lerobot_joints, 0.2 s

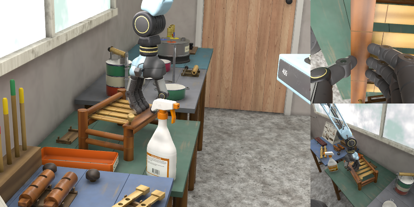R joints 30 40 -4 117 7 24 -10, 535 -318 142, 0 0 -100, 87 -50 -1, 18, tips 0 -23 176, 30 18 178, 0 18 179, -30 18 178. Torso joints 468. Camera 698 1229 654, -12 -94 -31, -99 11 3
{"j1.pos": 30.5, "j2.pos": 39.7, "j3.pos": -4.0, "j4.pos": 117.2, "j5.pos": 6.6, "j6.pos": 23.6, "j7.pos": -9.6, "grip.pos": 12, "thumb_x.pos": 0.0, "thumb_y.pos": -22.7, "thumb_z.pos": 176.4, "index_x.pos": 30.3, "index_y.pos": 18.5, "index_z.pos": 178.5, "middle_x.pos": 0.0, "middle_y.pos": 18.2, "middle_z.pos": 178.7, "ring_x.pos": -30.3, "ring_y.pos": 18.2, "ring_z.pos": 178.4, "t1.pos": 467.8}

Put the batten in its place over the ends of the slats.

{"j1.pos": 30.6, "j2.pos": 39.7, "j3.pos": -3.9, "j4.pos": 117.2, "j5.pos": 6.7, "j6.pos": 23.7, "j7.pos": -9.7, "grip.pos": 10, "thumb_x.pos": 0.0, "thumb_y.pos": -22.7, "thumb_z.pos": 174.4, "index_x.pos": 30.3, "index_y.pos": 22.5, "index_z.pos": 177.5, "middle_x.pos": 0.0, "middle_y.pos": 22.2, "middle_z.pos": 177.7, "ring_x.pos": -30.3, "ring_y.pos": 22.2, "ring_z.pos": 177.4, "t1.pos": 467.9}
